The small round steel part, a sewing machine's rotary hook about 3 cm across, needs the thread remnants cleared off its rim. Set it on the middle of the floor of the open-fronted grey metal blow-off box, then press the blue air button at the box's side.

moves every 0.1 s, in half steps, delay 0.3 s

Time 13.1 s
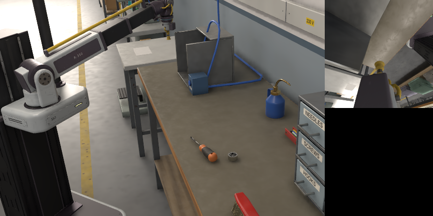C525 R496644782500600500444500417040e478601767

hold
R501500491
R501500479500498500500
R505500452500496500500
R507500426500494500500
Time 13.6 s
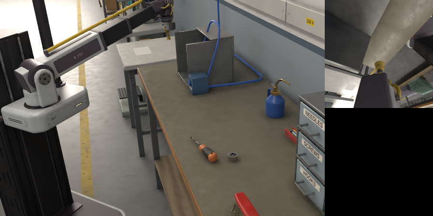C525 R496644782500600500444500417040e478601767

R510500402500494500500
R512500387500492500500
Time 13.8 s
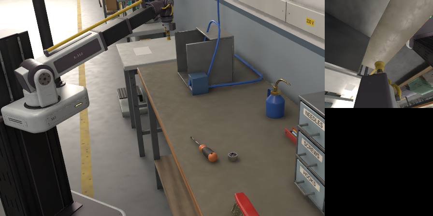C525 R497644779500600500445500417040e478601765

R512500381500490500500
R514500380500488500500
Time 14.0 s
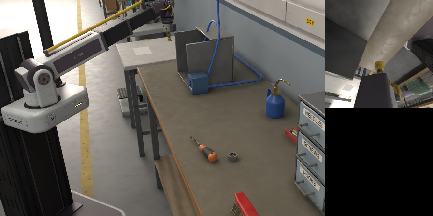C525 R498644771500600500446500416040e478601759

R514500380500488500500
R513500378500488500500
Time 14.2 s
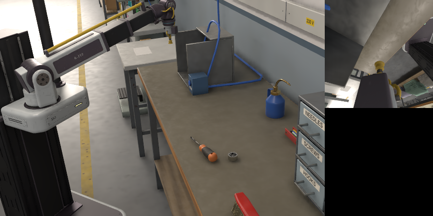C525 R499644760500600500449500414040e478601749

R511502379498488501500
R514502380497488499500
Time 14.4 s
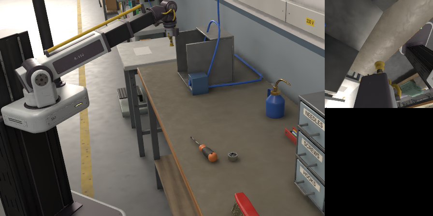C525 R500644748500600501453500412040e479602739

R514502380497488499500
R514500380500486500500
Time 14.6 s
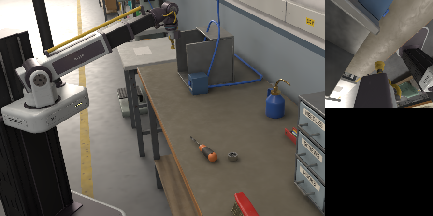C525 R501644736500600501456501410040e480602728

R514502380500486500500
R516502381500486500500
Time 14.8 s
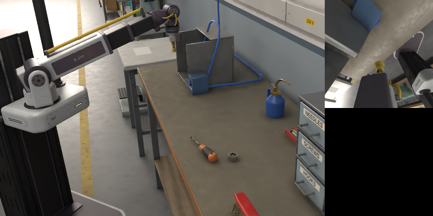C525 R503644724500600500460500408040e480602717

R517504383498486501500
R520508380498484501500
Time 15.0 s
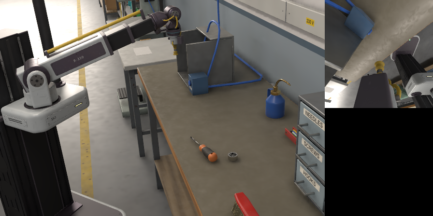C525 R504644712500600500465500406040e481602707

R522512381499484498500
R525512383499486498500
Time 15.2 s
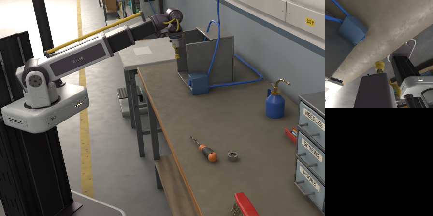C525 R506645700500600501469501405040e482603697

R525514384500486500500
R529516383498486501500
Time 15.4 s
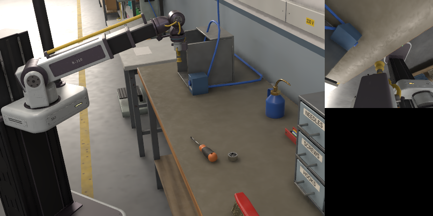C525 R508646685500600500476500403040e484604682

R532520384498484501500
R535522388498484501500
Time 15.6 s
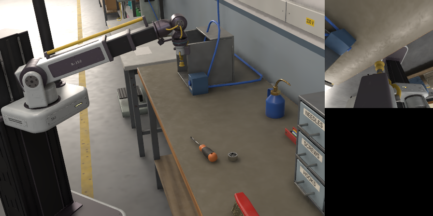C525 R510647677500600500479501402040e485604677

R537524387500486500500
R537524387499486498500
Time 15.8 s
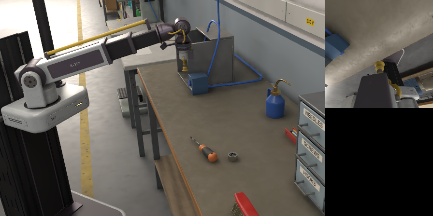C525 R513649665500600500484500401040e488606667

R535524388499486498500
R536526390498486501500
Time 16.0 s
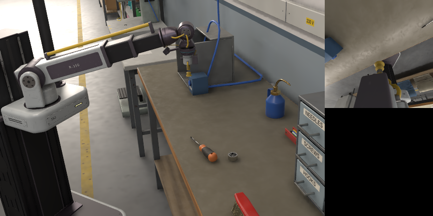C525 R516651654500600500490500401040e491607658

R537526389498486501500
R539526386500486500500
